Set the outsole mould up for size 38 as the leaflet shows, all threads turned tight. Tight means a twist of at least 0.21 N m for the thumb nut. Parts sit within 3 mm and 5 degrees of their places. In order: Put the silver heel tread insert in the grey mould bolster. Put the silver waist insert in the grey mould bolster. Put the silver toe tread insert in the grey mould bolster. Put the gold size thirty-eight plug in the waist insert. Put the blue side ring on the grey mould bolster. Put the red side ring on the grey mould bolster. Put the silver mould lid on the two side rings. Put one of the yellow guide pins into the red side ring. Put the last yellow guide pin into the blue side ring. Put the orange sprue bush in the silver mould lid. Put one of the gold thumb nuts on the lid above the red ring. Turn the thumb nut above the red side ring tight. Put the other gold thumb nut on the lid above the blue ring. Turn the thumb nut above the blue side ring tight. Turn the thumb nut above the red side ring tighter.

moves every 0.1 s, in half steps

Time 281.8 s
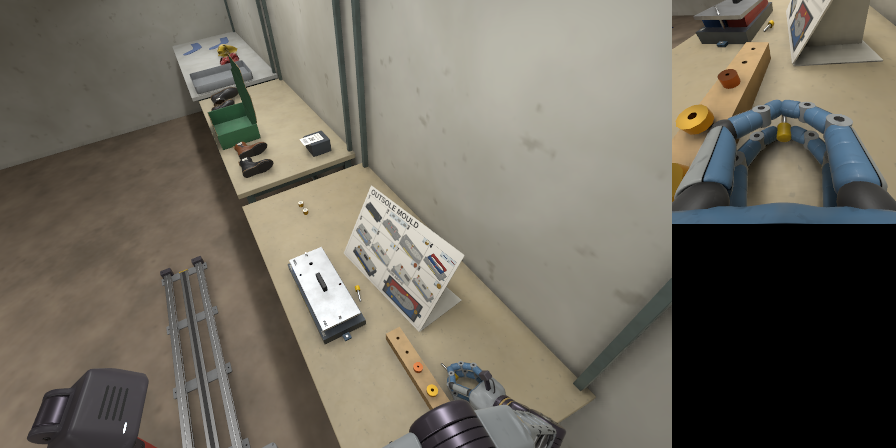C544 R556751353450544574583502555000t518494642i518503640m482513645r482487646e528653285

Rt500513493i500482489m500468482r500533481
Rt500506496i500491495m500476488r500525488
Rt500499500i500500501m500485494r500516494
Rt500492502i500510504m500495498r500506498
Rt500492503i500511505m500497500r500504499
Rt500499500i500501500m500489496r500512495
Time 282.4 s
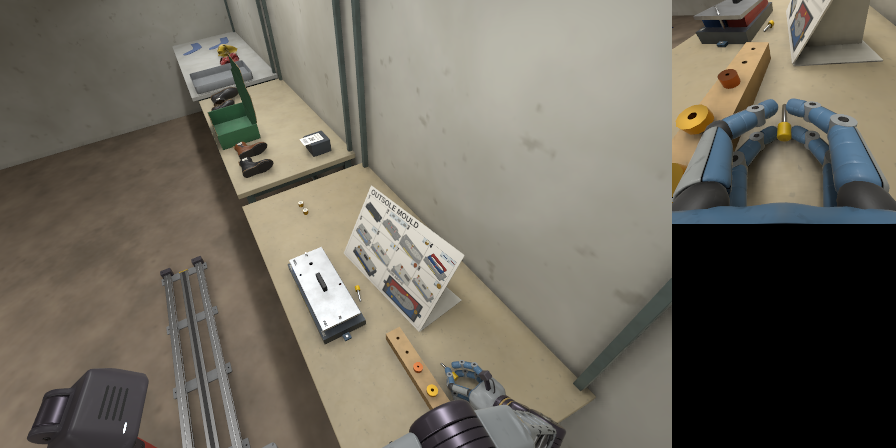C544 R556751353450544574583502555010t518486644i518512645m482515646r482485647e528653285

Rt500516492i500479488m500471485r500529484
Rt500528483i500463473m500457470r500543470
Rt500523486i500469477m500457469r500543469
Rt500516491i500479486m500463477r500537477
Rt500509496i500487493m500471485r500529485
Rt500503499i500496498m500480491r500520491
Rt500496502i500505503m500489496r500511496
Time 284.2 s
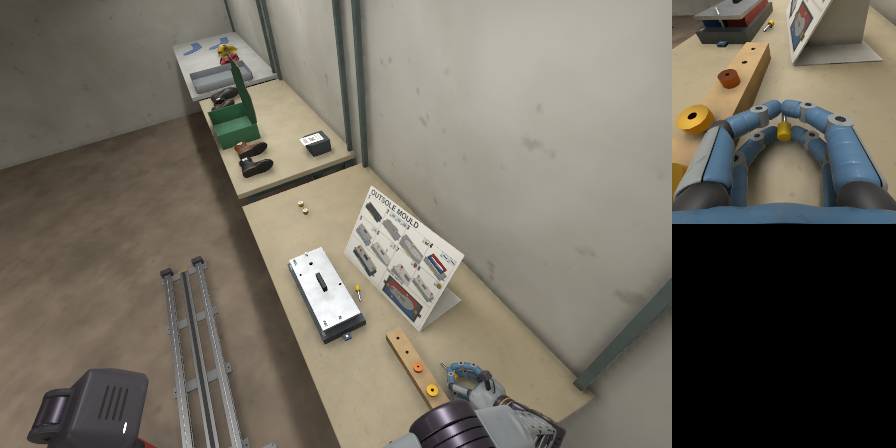C544 R556751353450544574583502555000t518490642i518506642m482514646r482486646e528653285

Rt500499501i500502501m500488496r500511496
Rt500516492i500479488m500471484r500529484
Rt500528483i500463473m500457470r500542470
Rt500524486i500469477m500457469r500543469
Rt500515492i500480487m500464478r500536478
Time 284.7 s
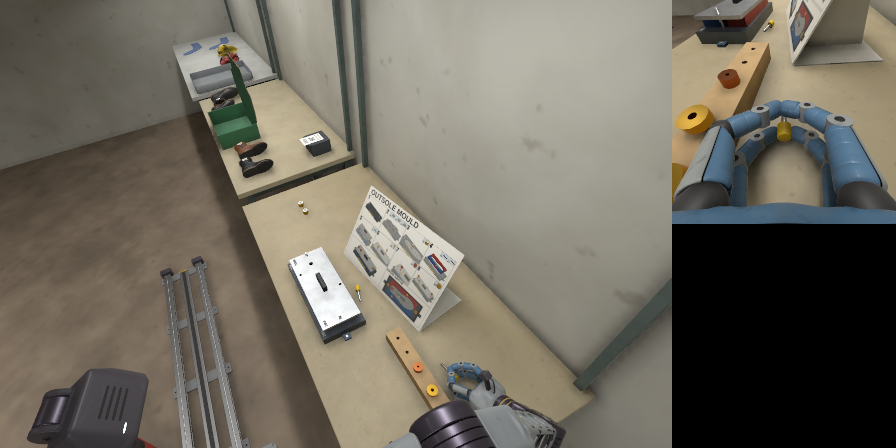C544 R556751353450544574583502555000t518493641i518503639m482513645r482487645e528653285

Rt500508496i500488494m500472485r500527486
Rt500502499i500497499m500481491r500519492
Rt500495502i500506503m500490497r500509497
Rt500491503i500512505m500497499r500503499
Rt500492503
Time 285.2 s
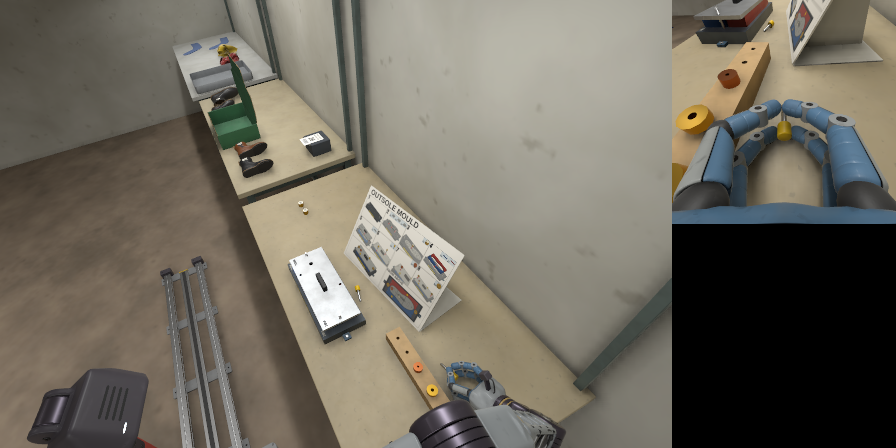C544 R556751353450544574583502555004t518488643i518508643m482514646r482486646e528653285

Rt500506497i500492496m500481491r500519491
Rt500522488i500470482m500465479r500535479
Rt500529483i500462473m500457469r500543469
Rt500520488i500473481m500459472r500541472
Rt500513493i500482488m500466480r500533480
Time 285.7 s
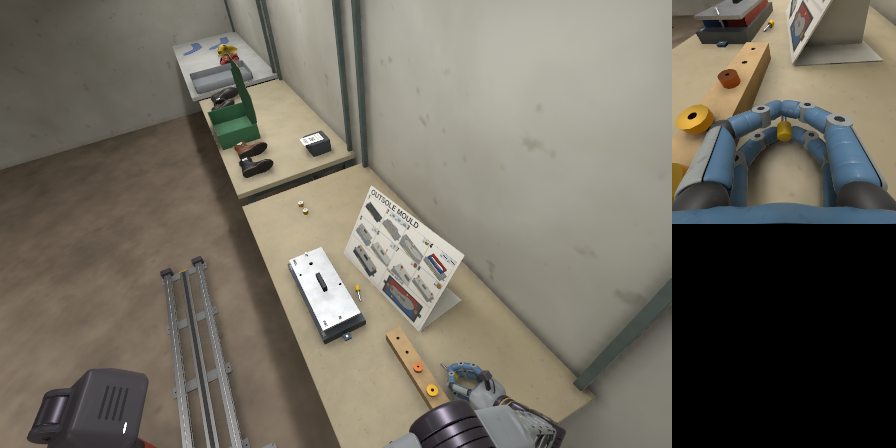C544 R556751353450544574583502555000t518494641i518503640m482513645r482488645e528653285

Rt500506496i500490494m500474487r500525487
Rt500499500i500499500m500483493r500516494
Rt500493503i500508504m500493498r500507498
Rt500491503i500512505m500497499r500502499
Rt500495502i500507503m500493498r500507498
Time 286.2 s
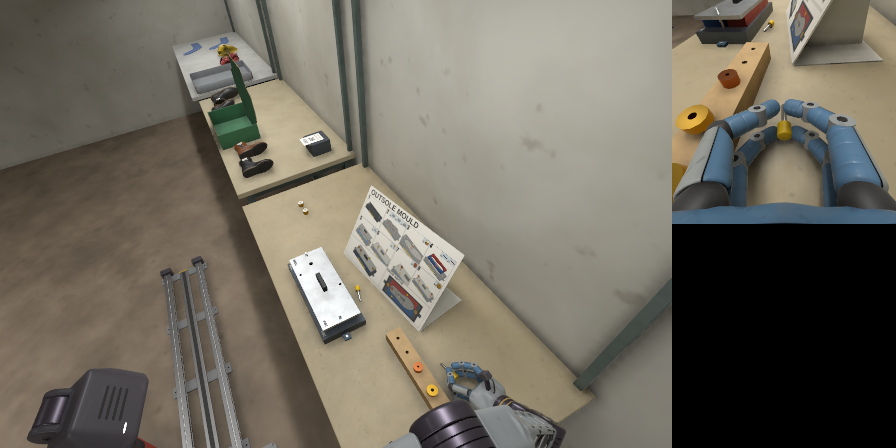C544 R556751353450544574583502555007t518487644i518510643m482514646r482486646e528653285

Rt500512494i500484491m500475487r500525487
Rt500526486i500466477m500460474r500540474
Rt500526484i500466475m500457469r500543469
Rt500516490i500478485m500471480r500528480
Rt500509495i500486492m500480488r500519488
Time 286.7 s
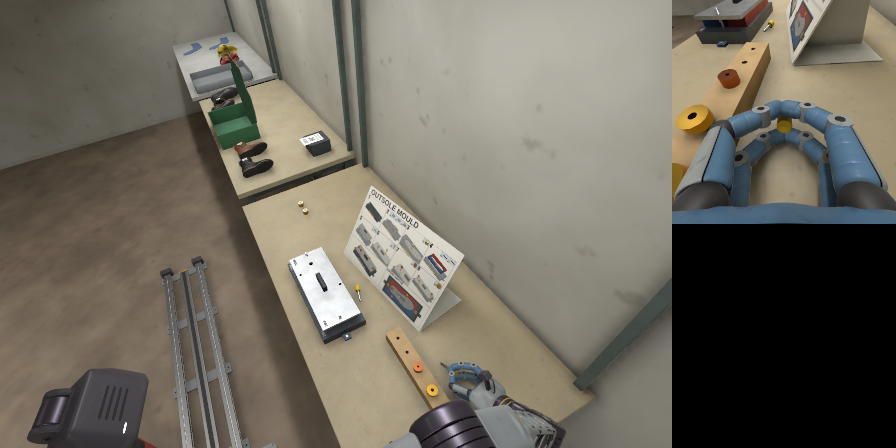C544 R556751353450544574583502555000t518494641i518503639m482505642r482496642e528653285

Rt500486506i500515508m500508505r500491505
Rt500488505i500513507m500508504
Ri500512506m500508503r500492504
Rt500497501i500504502m500504501
Ri500500501r500499501
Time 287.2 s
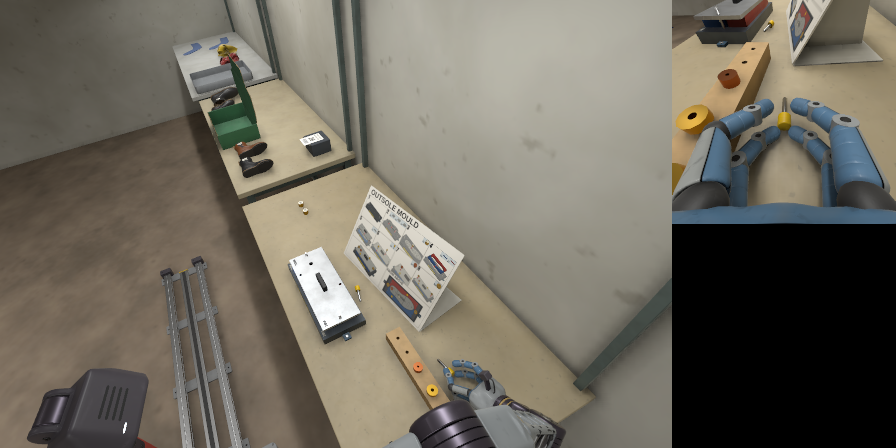C544 R556751353450544574583502555018t518482646i518515647m482513646r482487647e528653285

Ri500498500m500499500
Rt500501501r500501500
Rt500502501i500498500
Rt500503500
R500492500t500504500i500498500
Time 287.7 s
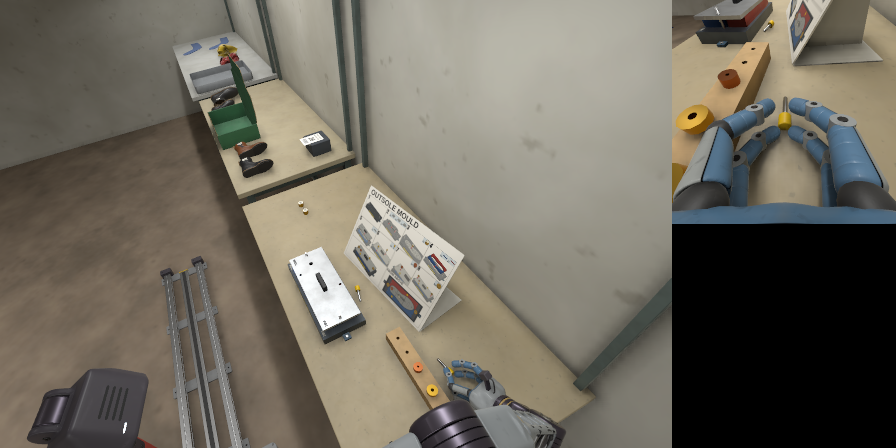C544 R556751353450544574583502555014t518484647i518513647m482512646r482487647e528653285

R500478500t500504500r500501500
R496450504496500502500t500502499i500496498m500497499r500505498
R489424511491500507500t500513494i500479490m500479491r500522490
R474406530479502521500t500502500i500499500m500499500r500501500
R457404549462506534500t500505498i500494497m500494497r500507497
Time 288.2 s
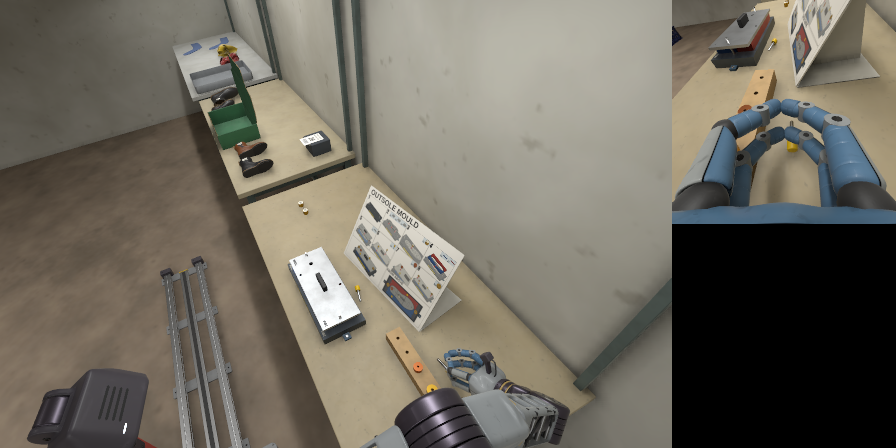C544 R552734357446547570583516553000t518490645i518505644m482507645r482493645e522643286

R442414564447508539500t500496502i500507503m500505502r500495502
R435432572439512540500t500498502m500504502
R431458578433516538500t500498502r500495502
R431480578432520534500
R429494576432524528500
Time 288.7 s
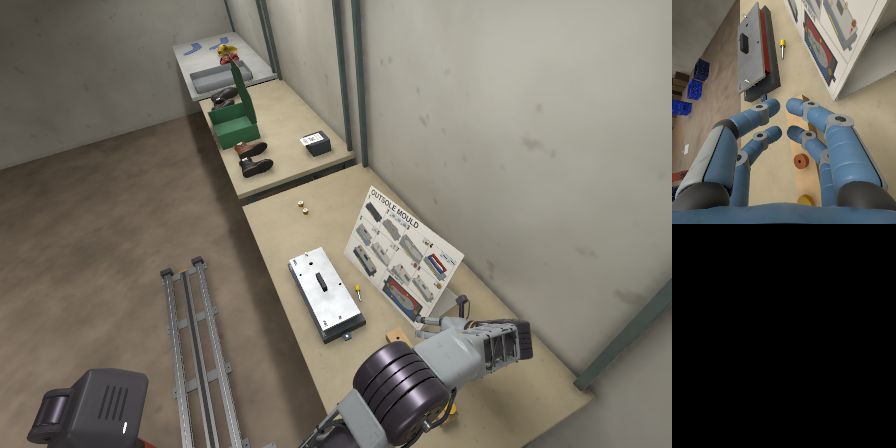C544 R534722375436561546574564518006t518489647i518510646m482511647r482489647e509634300

R429500576430528524500
R429498578431530518500
R431500578433534512500
R429496576435538506500
R429498576436542500500
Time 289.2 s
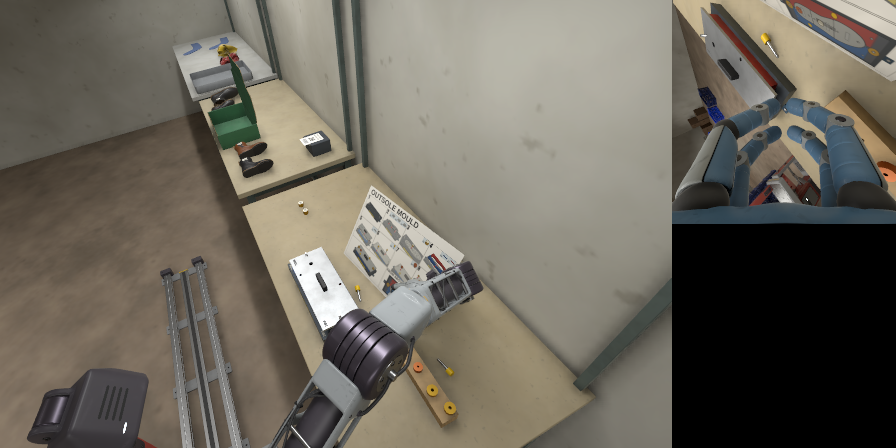C544 R516722394438575523562565456006t518489647i518511646m482511647r482489647e497635316

R427498575438544496500
R427498575442548492500
R427498575447550489500
R427498575451554487500
R427500575455556483500
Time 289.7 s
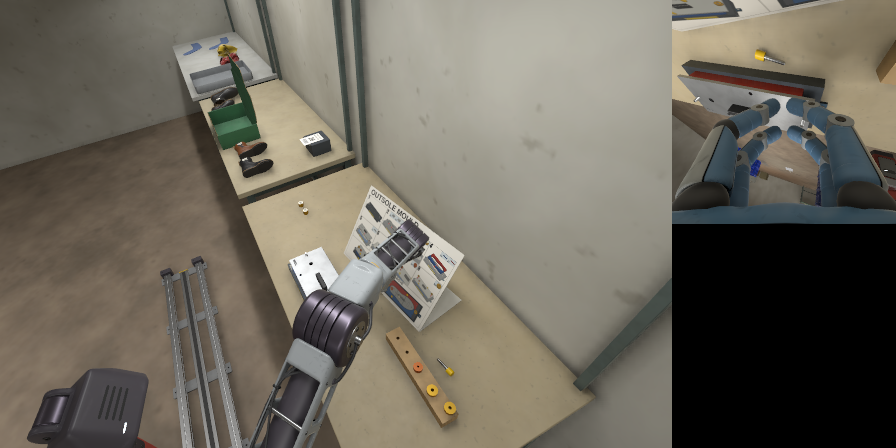C544 R497722413452587506536526410006t518489647i518511646m482511647r482489647e483639330

R427500573459560481500
R431498572465558480500
R438500564471556480500
R453516547481542485500
R472532526491524491500
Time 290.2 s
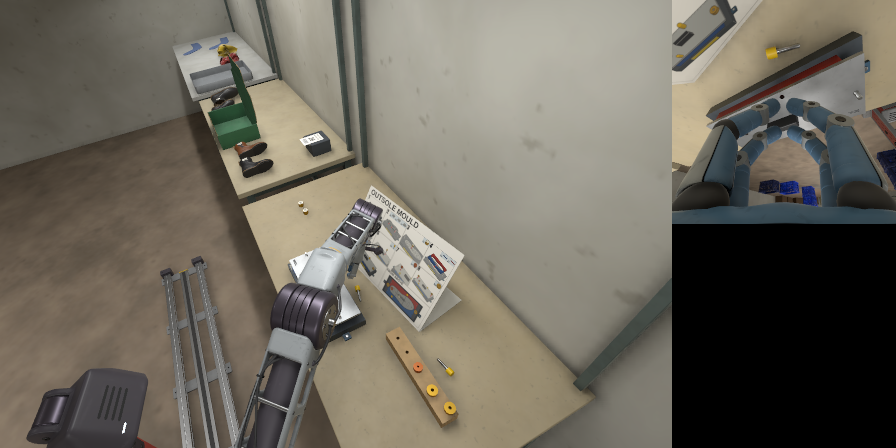C544 R482724428468595500495498400006t518489647i518511646m482511647r482489647e470646341

R491530511496510498500
R498512502
hold
hold
hold
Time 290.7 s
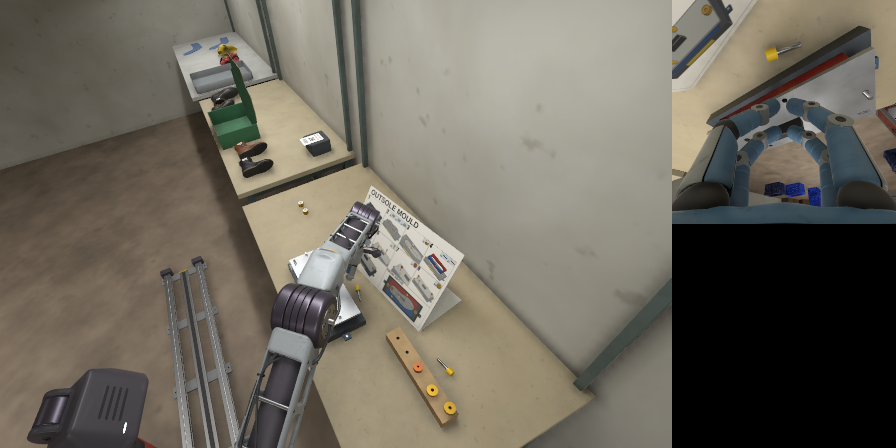C544 R481727429468595500492497400006t518489647i518511646m482511647r482489647e469648342

R504482496502496500500t500499500i500501500m500501500r500499500
R513466489506490502500t500496500i500505500m500504500r500495500
R530470472511476509500t500492500i500508500m500508500r500492500
R547490455519460515500t500490500i500511500m500510500r500490500
R558500442527450520500m500509500r500492500
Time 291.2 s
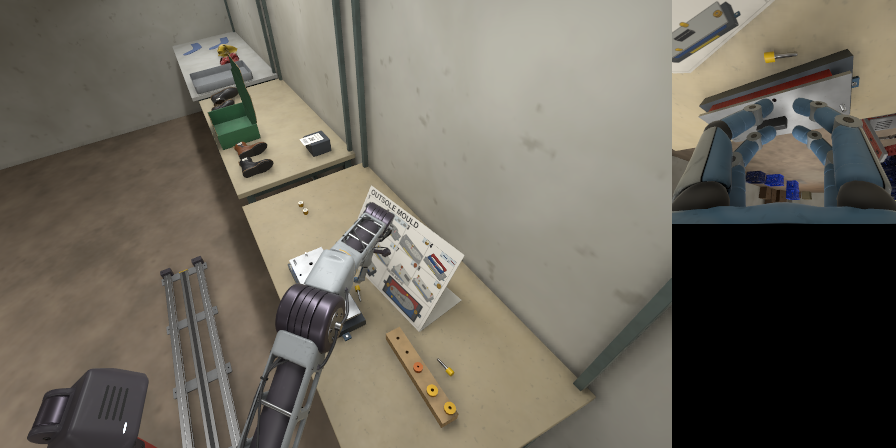C544 R488722422461592503513508401024t518480647i518519646m482519647r482481647e473643338

R564500436533446520500t500496500
R569502432539446519500
R569502432543448517500m500501500
R569500430549450513500
R567502432552452509500
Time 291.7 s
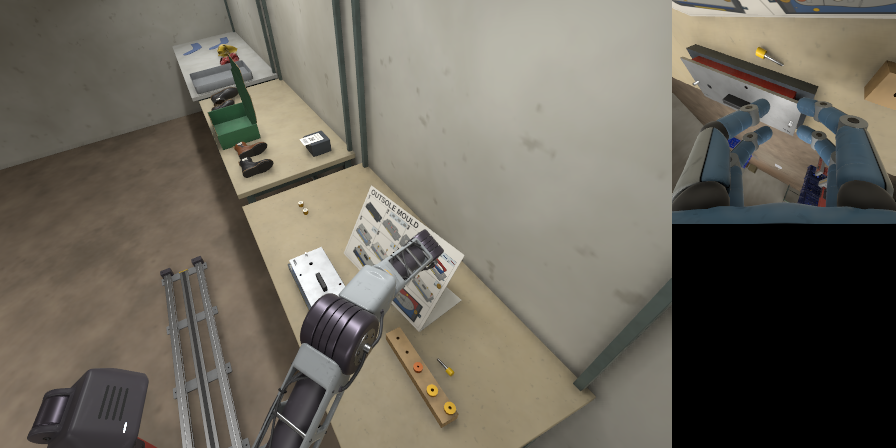C544 R505722405444582515550547428030t518477647i518523646m482523647r482477647e487637326

R567502430554454505500
R567502432556458504500
R567502430560460500500
R567502432562464496500
R567502432563468490500
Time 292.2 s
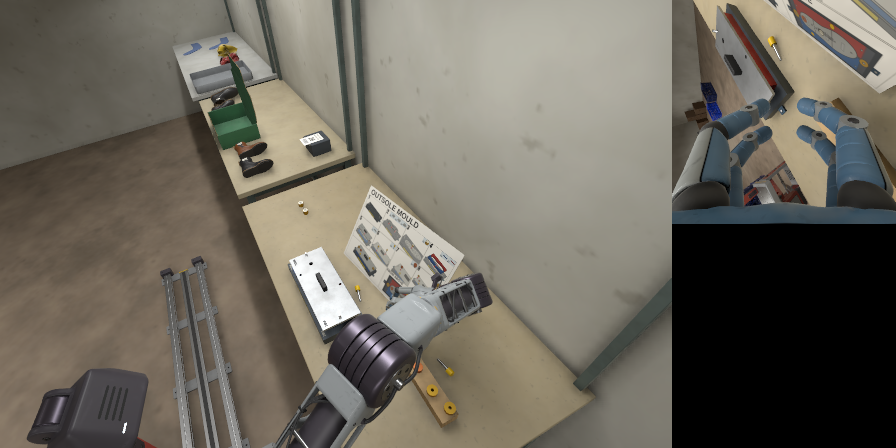C544 R523722388436569534567572482030t518477647i518523646m482523647r482477647e500634313

R567502430563470484500
R565502430565472480500
R565506430564476476500
R563516432564480470500
R563530432562482466500
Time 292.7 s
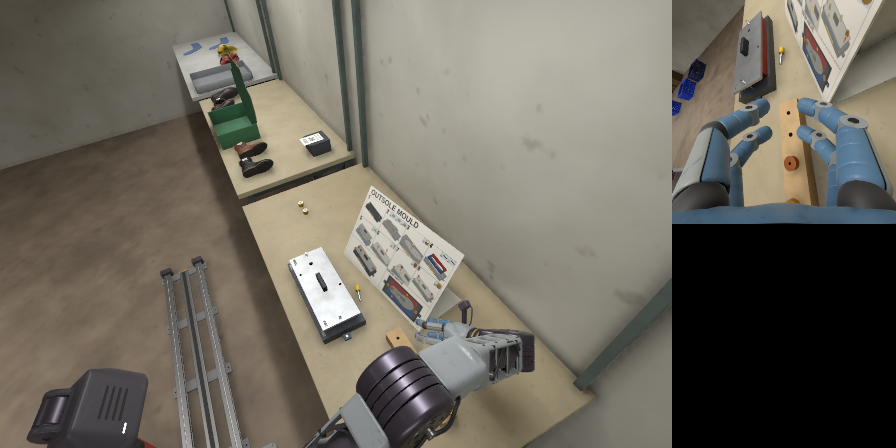C544 R540724371440555558579550535030t518477647i518523646m482523647r482477647e510633298

R563554432561486462500
R562572434557488458500
R552578443547492461500
R539572458534496468500
R522550475519498481500
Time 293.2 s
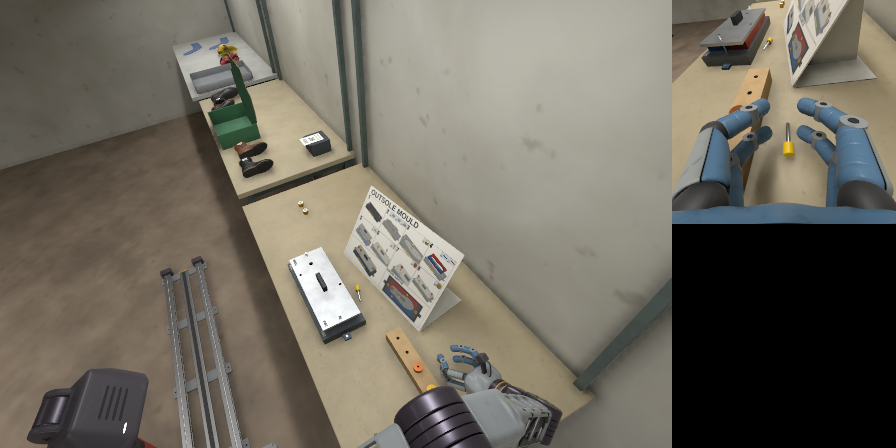C544 R554741357451545575585505552030t518477647i518523646m482523647r482477647e522644287

R509528491509498491500
R502510498
hold
R500500500
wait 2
R500504498500502500500
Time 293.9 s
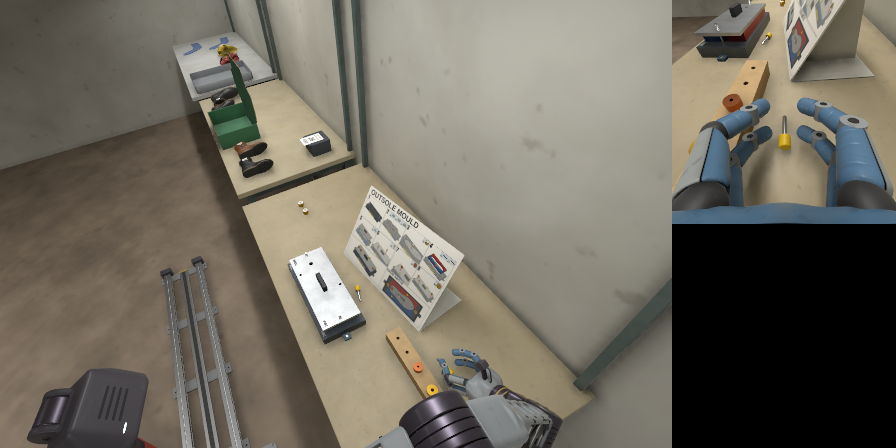C544 R554743357452545575585502553030t518477647i518523646m482523647r482477647e524646286

R502512496
R502522496
R502530498
R500526500
R500518500
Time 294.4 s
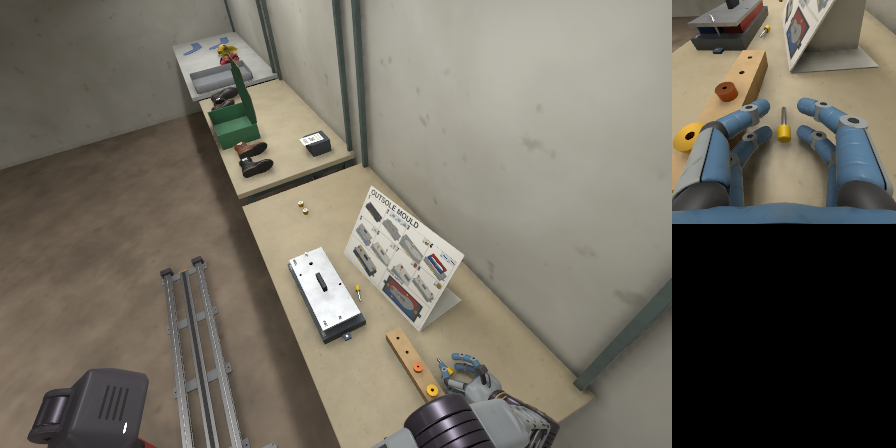C544 R555749356452544576585502552030t518477647i518523646m482523647r482477647e526650286

hold
R500504500
hold
hold
Rm500490500r500510500
hold
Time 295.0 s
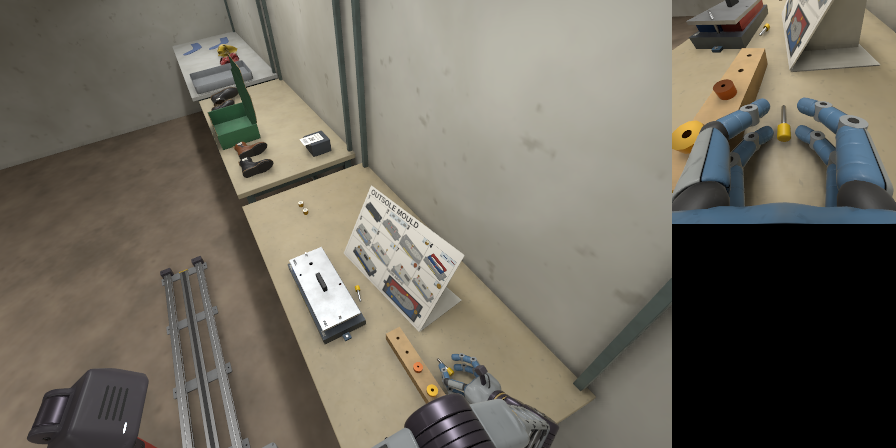C544 R555750356452544576585502552030t518477647i518523646m482519647r482481647e526651287

hold
hold
Rm500496499r500504499
Rm500494499r500505499
Rm500492498r500507498
Rm500491497r500508497
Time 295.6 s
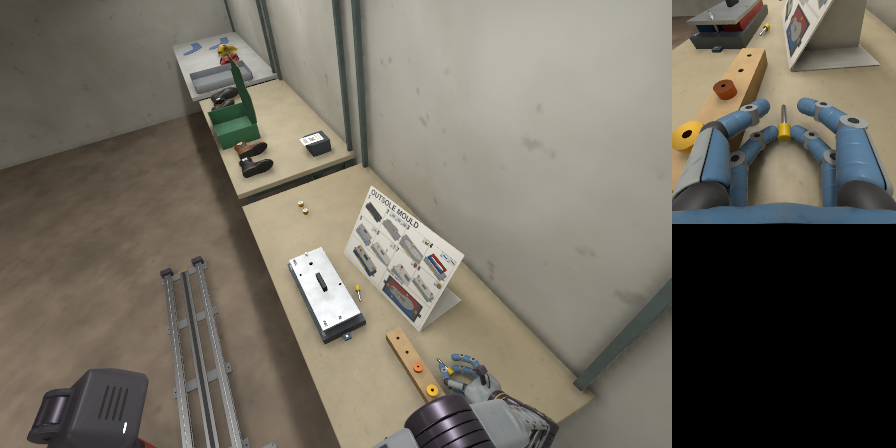C544 R555750356452545576585502552030t518477647i518523646m482514647r482485647e526651287

Rm500490496r500509496
Rm500489495r500511495
hold
hold
R500488500
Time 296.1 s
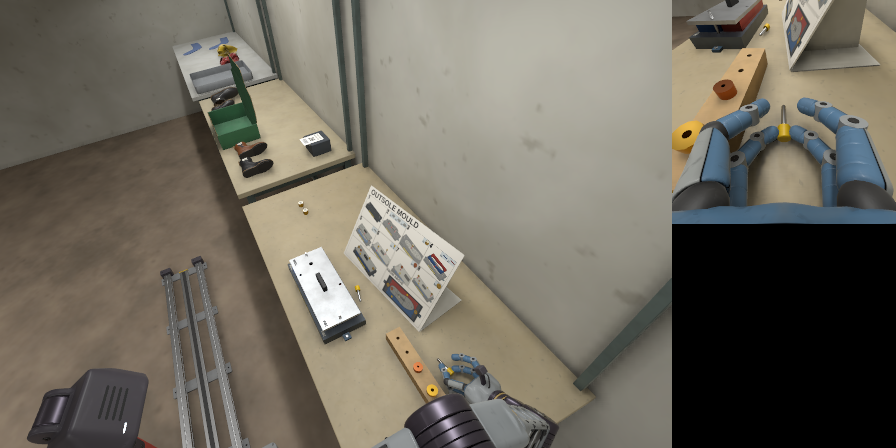C544 R555750356452544576585502552030t518477647i518523646m482514647r482486647e526651287

R500476500
R500468500
R500472500
R500482500502500500500
hold
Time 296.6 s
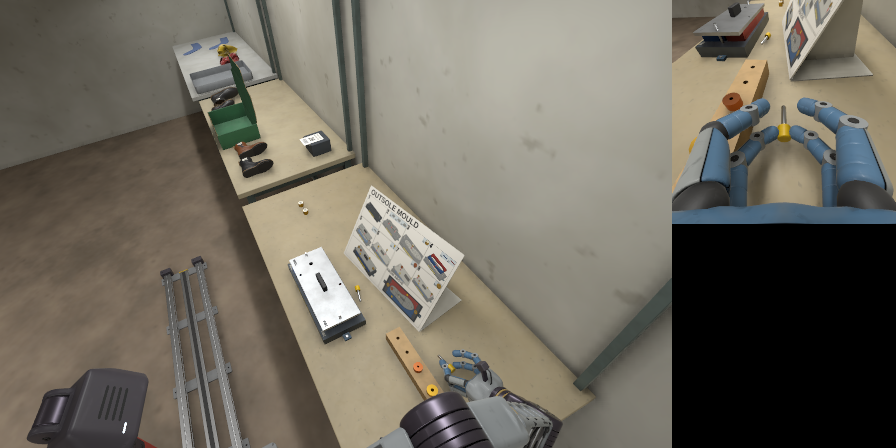C544 R555743356453544576585501552030t518477647i518523646m482514647r482486647e524646286

R500498500
hold
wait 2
R500490502498500502500
R496476506496500506500
R483450519485502515500
